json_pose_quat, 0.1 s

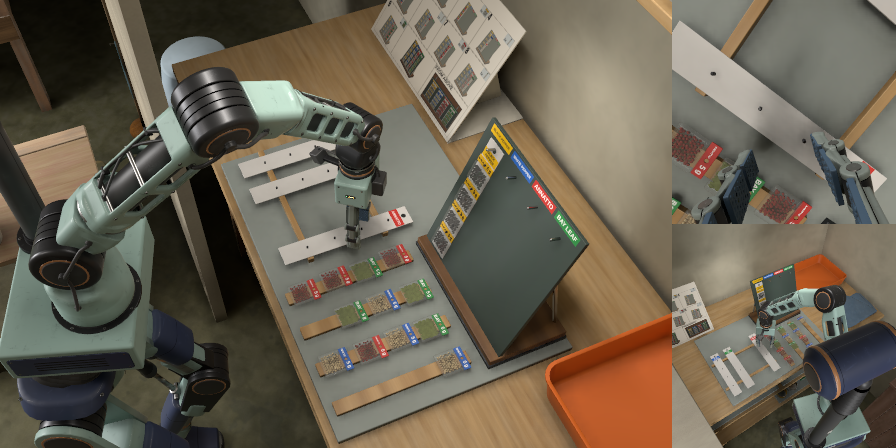R 486 188 67, 1 1 -100, 34 94 1, 57. Base. Camera 416 -723 1303, 2 60 -80, 100 -7 -3
{"arm": {"position": [0.486, 0.188, 0.067], "rotation": [0.002, 0.173, 0.985, 0.007], "gripper": 0.057}, "base": [0.000, 0.000, 0.000]}

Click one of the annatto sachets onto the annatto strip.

{"arm": {"position": [0.495, 0.183, 0.069], "rotation": [-0.001, 0.308, 0.951, 0.008]}}
